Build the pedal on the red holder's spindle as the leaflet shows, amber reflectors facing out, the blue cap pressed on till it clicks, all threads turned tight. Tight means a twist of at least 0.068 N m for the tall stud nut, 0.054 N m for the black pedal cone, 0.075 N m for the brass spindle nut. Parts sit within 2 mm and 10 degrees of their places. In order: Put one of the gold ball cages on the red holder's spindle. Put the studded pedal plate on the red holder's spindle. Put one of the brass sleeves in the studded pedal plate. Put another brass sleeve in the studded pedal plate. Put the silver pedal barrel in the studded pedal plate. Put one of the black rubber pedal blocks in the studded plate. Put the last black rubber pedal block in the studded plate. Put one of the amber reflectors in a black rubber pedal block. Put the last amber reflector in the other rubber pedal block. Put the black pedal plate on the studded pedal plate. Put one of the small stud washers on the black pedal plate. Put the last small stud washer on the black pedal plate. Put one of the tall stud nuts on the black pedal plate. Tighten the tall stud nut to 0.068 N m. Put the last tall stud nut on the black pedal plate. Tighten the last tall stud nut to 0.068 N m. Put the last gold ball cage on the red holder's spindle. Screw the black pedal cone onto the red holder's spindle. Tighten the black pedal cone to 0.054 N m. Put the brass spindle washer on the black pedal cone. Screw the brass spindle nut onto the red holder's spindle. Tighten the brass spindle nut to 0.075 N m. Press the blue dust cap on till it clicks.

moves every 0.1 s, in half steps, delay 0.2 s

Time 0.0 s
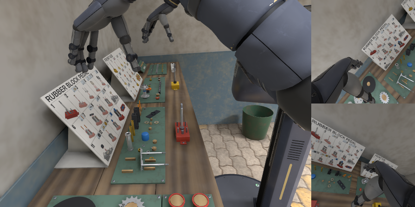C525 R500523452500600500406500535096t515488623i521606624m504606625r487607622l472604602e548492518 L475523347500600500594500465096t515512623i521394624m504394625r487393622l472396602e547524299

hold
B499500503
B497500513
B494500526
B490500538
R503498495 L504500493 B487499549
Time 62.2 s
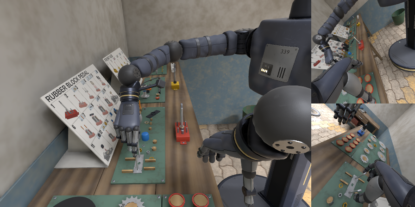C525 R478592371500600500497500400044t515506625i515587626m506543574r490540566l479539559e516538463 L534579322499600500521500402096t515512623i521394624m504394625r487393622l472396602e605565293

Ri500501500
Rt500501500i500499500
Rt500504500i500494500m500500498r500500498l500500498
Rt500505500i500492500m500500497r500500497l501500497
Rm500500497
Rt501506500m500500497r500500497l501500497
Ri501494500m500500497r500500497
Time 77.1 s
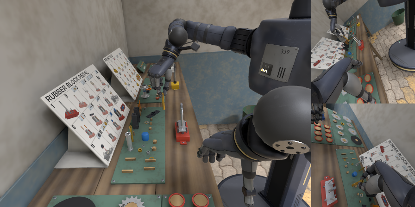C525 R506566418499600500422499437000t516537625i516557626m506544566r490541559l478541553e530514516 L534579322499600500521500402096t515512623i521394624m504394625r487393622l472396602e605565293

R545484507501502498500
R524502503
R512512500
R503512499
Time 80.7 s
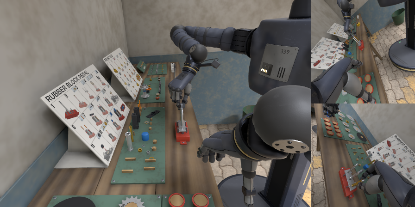C525 R520586421496600497421495439000t516537625i516557626m506544566r490541559l478541553e529524517 L534579322499600500521500402096t515512623i521394624m504394625r487393622l472396602e605565293

hold
Rt501505498i500494498
Rt500502499i500498499
Rt500499500i500501500
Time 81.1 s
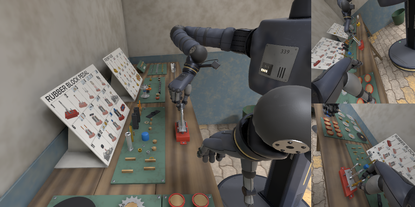C525 R520586421496600497421495439000t516537625i516557626m506544566r490541559l478541553e529525517 L534579322499600500521500402096t515512623i521394624m504394625r487393622l472396602e605565293

Rt500498500i500502500
Rt500497500i500503500
Rt500496500i500504500
Rt500496500i500505500m500500502r500499503l500500502
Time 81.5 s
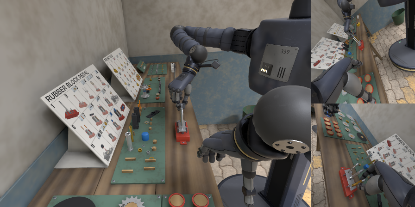C525 R520586421496600497421495439002t516535625i516559626m506544566r490541559l478541553e529525517 L534579322499600500521500402096t515512623i521394624m504394625r487393622l472396602e605565293

Ri499503500r501498503l500500503
Rm500498505r501498504
Rr500499503l500500503
Rm500499504r500500502
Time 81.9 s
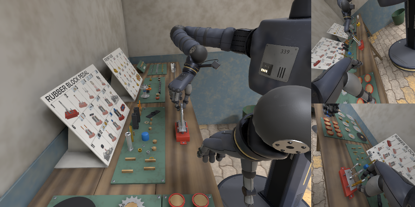C525 R520586420496600497421495439008t516531625i516563626m506544567r490540561l478540555e529525517 L534579322499600500521500402096t515512623i521394624m504394625r487393622l472396602e605565293

Rt499500500r500500502
Rm500500502l500500501
Rm500501502r500501502l501499502
hold
R502496501
R500484500m500501501
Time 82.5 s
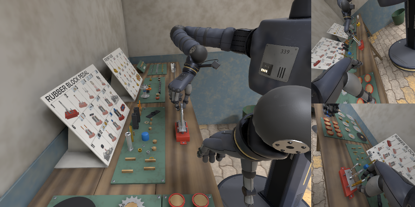C525 R520586420496600497421495439007t515531625i515563626m507543573r490540565l478540559e529525517 L534579322499600500521500402096t515512623i521394624m504394625r487393622l472396602e605565293

R500468500
R497452501
R492446497t500498500i500502500
R471466489e500476496
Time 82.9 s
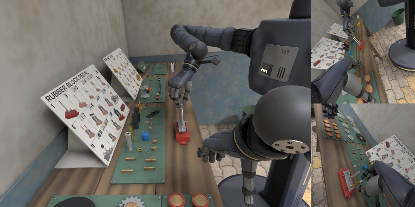C525 R520579421496600497421495439008t515531625i515563626m507544574r490540566l479539559e530522517 L534579322499600500521500402096t515512623i521394624m504394625r487393622l472396602e605565293

R449492480501502498500
R424512471
R405522467501502498500
R397526464502504497500e474508455
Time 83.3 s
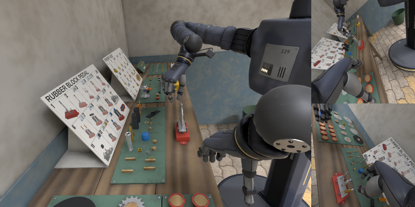C525 R509576417497600498421496439011t515529625i515565626m507544574r490540566l479539559e528519514 L534579323499600500521500402096t515512623i521394624m504394625r487393622l472396602e605565293

R397524464e473506448
R398524462501502498500e475508446
R400524464e475512442
R407524468502502501500
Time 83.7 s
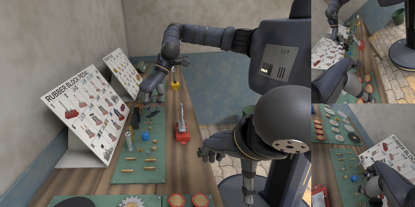C525 R487581409500600499419499441011t515529625i515565626m507544574r490540566l479539559e522521503 L534579322499600500521500402096t515512623i521394624m504394625r487393622l472396602e605565293

R418522472502504501500
R448522482
R475522491
R492514497
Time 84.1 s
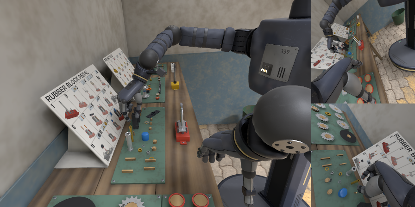C525 R470586403500600500418501442011t515529625i515565626m507544574r490540566l479539559e518524492 L534579322499600500521500402096t515512623i521394624m504394625r487393622l472396602e605565293

hold
R500500500500500500500
hold
hold
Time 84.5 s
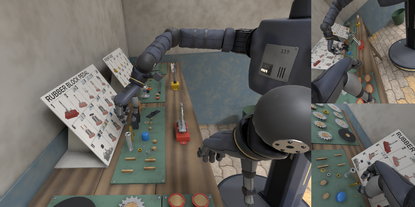C525 R469588402500600500418500442011t515529625i515565626m507544574r490540566l479539559e518526491 L534579323499600500521500402096t515512623i521394624m504394625r487393622l472396602e605565293

hold
R502510501
R502518501
R500526500
R498526499
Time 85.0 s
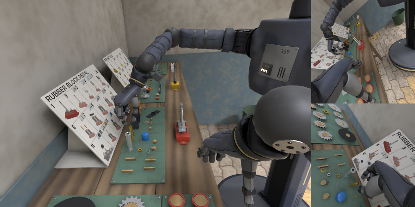C525 R469590403500600500418500442011t515529625i515565626m507544574r490540566l479539559e518527491 L534579322499600500521500402096t515512623i521394624m504394625r487393622l472396602e605565293

R500522500
R502514501
R502506501
hold
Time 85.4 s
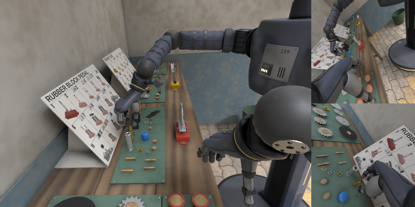C525 R469594402500600500418500442011t515529625i515565626m507544574r490540566l479539559e517529491 L534579322499600500521500402096t515512623i521394624m504394625r487393622l472396602e605565293

hold
Rt500506500i500493500
hold
Rt501506500i501493500
Rt500506500i501493500
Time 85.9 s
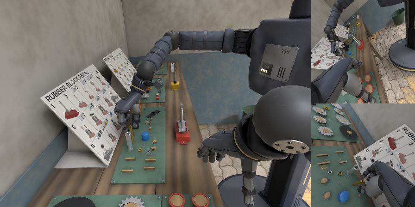C525 R469595403500600500418500442009t515530625i515564626m507544574r490540566l479539559e517529491 L534579322499600500521500402096t515512623i521394624m504394625r487393622l472396602e605565293

Rt500505500i501493500
Rt500502499i500496499
Rt501506498i501492497m500500498r500500499l500500499
Rt501509497i501493497m500500497r500500497l500500497
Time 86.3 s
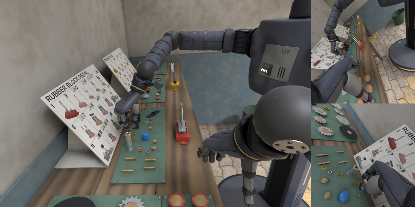C525 R469595403500600500418500442000t515535625i516557627m507544574r490540566l479539559e517529491 L534579322499600500521500402096t515512623i521394624m504394625r487393622l472396602e605565293

Ri501496498m500500497
Rt502509497i501497498m500500497r500500497
Ri501497498m500500497r500500497l501501498
hold
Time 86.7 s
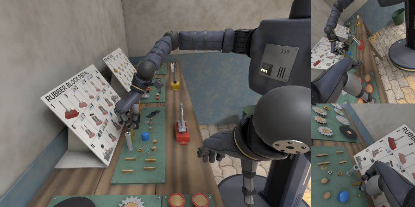C525 R469595403500600500418500442000t515533625i516553626m507544571r490540563l479540557e517529491 L534579322499600500521500402096t515512623i521394624m504394625r487393622l472396602e605565293

Ri500497498m500500497r500500497l500501498
R500496500
R500486500i500497498m500500497r500501498l500500498e502484501
R500476500
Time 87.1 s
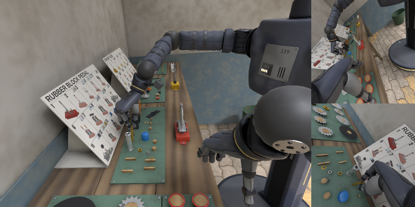C525 R469595403500600500418500442000t515533625i516553626m507544568r490540560l479541555e517529491 L534579322499600500521500402096t515512623i521394624m504394625r487393622l472396602e605565293

R501470498
R503470499i501497498r499501499
R506470501
R520468503
